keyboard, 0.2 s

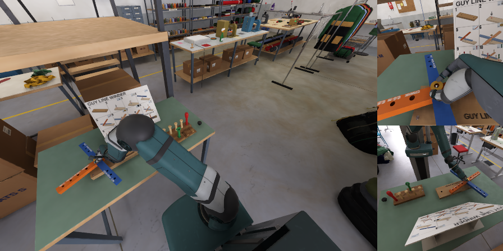R -532 659 359, -70 67 -26, -35 0 94, 13, tips 15 28 124, 15 66 125, 7 45 63. Base. Head -25 47. Camera 753, 0 73 69, 100 0 0

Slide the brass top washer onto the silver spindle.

> d1 f5 x13
